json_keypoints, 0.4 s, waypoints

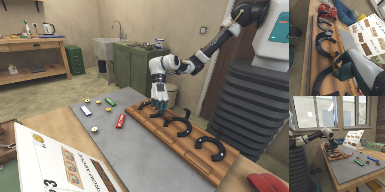R 453 -294 56, 0 0 -100, 63 78 0, 10, tips 12 29 125, 18 62 126, 7 45 70, -10 41 61, -22 41 56. Base. Camera 910 15 447, -64 -59 -50, -70 71 5
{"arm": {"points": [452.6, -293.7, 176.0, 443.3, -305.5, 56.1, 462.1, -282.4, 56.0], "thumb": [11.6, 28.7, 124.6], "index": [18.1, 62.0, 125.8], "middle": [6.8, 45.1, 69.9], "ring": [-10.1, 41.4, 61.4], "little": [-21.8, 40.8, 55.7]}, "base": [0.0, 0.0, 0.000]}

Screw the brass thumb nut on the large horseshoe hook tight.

{"arm": {"points": [452.6, -293.8, 176.1, 441.6, -307.7, 56.1, 463.7, -280.6, 56.1], "thumb": [16.9, 24.8, 124.1], "index": [14.7, 66.3, 125.8], "middle": [6.8, 45.0, 69.0], "ring": [-10.2, 41.4, 61.0], "little": [-21.3, 40.9, 55.3]}}
